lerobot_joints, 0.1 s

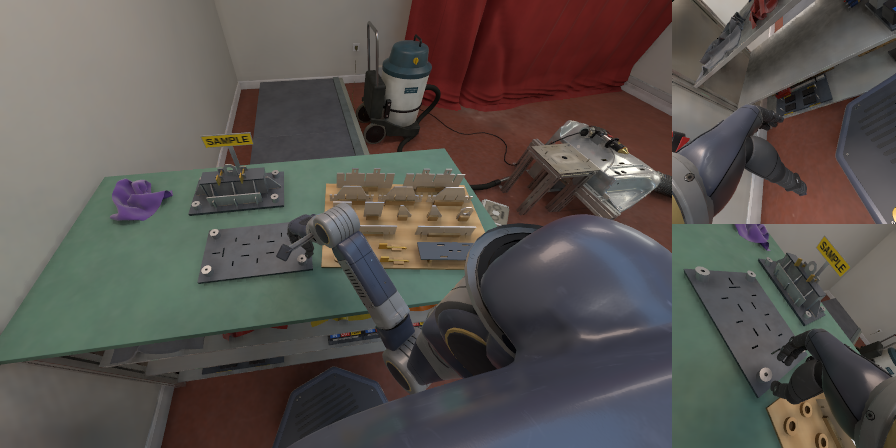R joints -13 7 3 114 2 -83 1, 452 -121 938, 1 5 -100, 99 17 2, 33, tips 15 23 125, 24 71 125, 6 71 125, -10 41 65, -22 40 58. L joints -26 -31 8 37 17 30 4, 91 271 522, 0 0 -100, -100 0 0, 96, tips 15 12 123, 21 -106 124, 4 -106 125, -13 -107 122, -28 -104 102. Torso joints 651. Base. Head -28 52. Camera 97 -34 1505, 54 -29 -79, -47 -88 0
{"right_j1.pos": -12.6, "right_j2.pos": 7.0, "right_j3.pos": 3.2, "right_j4.pos": 113.8, "right_j5.pos": 2.2, "right_j6.pos": -82.8, "right_j7.pos": 0.9, "right_grip.pos": 34, "right_thumb_x.pos": 14.8, "right_thumb_y.pos": 22.8, "right_thumb_z.pos": 124.6, "right_index_x.pos": 23.7, "right_index_y.pos": 70.6, "right_index_z.pos": 125.3, "right_middle_x.pos": 6.5, "right_middle_y.pos": 70.5, "right_middle_z.pos": 125.0, "right_ring_x.pos": -10.0, "right_ring_y.pos": 40.8, "right_ring_z.pos": 65.2, "right_little_x.pos": -21.8, "right_little_y.pos": 39.6, "right_little_z.pos": 58.4, "left_j1.pos": -26.1, "left_j2.pos": -31.3, "left_j3.pos": 7.7, "left_j4.pos": 36.8, "left_j5.pos": 16.6, "left_j6.pos": 30.4, "left_j7.pos": 3.8, "left_grip.pos": 100, "left_thumb_x.pos": 15.0, "left_thumb_y.pos": 12.0, "left_thumb_z.pos": 123.1, "left_index_x.pos": 21.1, "left_index_y.pos": -105.7, "left_index_z.pos": 124.2, "left_middle_x.pos": 4.0, "left_middle_y.pos": -106.2, "left_middle_z.pos": 125.3, "left_ring_x.pos": -12.5, "left_ring_y.pos": -106.9, "left_ring_z.pos": 121.6, "left_little_x.pos": -28.2, "left_little_y.pos": -104.4, "left_little_z.pos": 102.2, "t1.pos": 651.0, "forward.pos": 0.0, "left.pos": 0.0, "turn_left.pos": 0.0, "pan.pos": -28.0, "tilt.pos": 52.4}

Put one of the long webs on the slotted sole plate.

{"right_j1.pos": -8.7, "right_j2.pos": 10.0, "right_j3.pos": 6.0, "right_j4.pos": 116.6, "right_j5.pos": 3.7, "right_j6.pos": -88.4, "right_j7.pos": -2.4, "right_grip.pos": 34, "right_thumb_x.pos": 15.0, "right_thumb_y.pos": 22.7, "right_thumb_z.pos": 124.2, "right_index_x.pos": 23.6, "right_index_y.pos": 70.6, "right_index_z.pos": 125.6, "right_middle_x.pos": 6.5, "right_middle_y.pos": 70.7, "right_middle_z.pos": 125.0, "right_ring_x.pos": -10.0, "right_ring_y.pos": 39.8, "right_ring_z.pos": 65.9, "right_little_x.pos": -21.6, "right_little_y.pos": 39.7, "right_little_z.pos": 58.5, "left_j1.pos": -26.1, "left_j2.pos": -31.4, "left_j3.pos": 7.7, "left_j4.pos": 36.9, "left_j5.pos": 16.6, "left_j6.pos": 30.3, "left_j7.pos": 3.7, "left_grip.pos": 100, "left_thumb_x.pos": 15.0, "left_thumb_y.pos": 12.0, "left_thumb_z.pos": 123.1, "left_index_x.pos": 21.1, "left_index_y.pos": -105.7, "left_index_z.pos": 124.2, "left_middle_x.pos": 4.0, "left_middle_y.pos": -106.2, "left_middle_z.pos": 125.3, "left_ring_x.pos": -12.5, "left_ring_y.pos": -106.9, "left_ring_z.pos": 121.5, "left_little_x.pos": -28.2, "left_little_y.pos": -104.4, "left_little_z.pos": 102.2, "t1.pos": 651.0, "forward.pos": -0.1, "left.pos": -0.2, "turn_left.pos": 0.0, "pan.pos": -27.9, "tilt.pos": 52.4}
